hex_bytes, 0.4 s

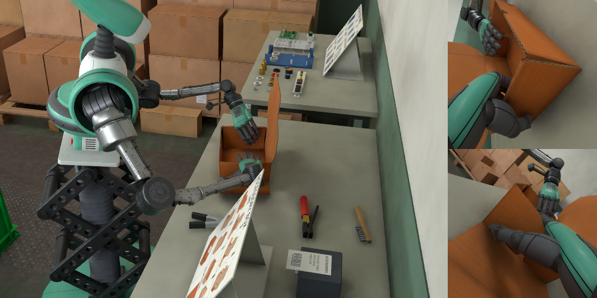R 97 989 1518, 10 90 43, -16 -41 90, 80, tips 85 54 95, 26 143 97, 4 153 102, -18 145 97, -39 120 88. L 118 958 1773, 53 85 -1, 1 0 100, 25, tips 14 -30 124, 21 -71 125, 4 -68 125, -12 -66 121, -28 -68 110. Base. Camera 993, 1 49 87, 100 -2 0

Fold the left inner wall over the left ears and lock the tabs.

81680A7E48008008002BD8008008008008008008008008008008008007EB8517887FE8047FF800800800BF17EE83180D80F7E0805800800800800800800800800800800800800
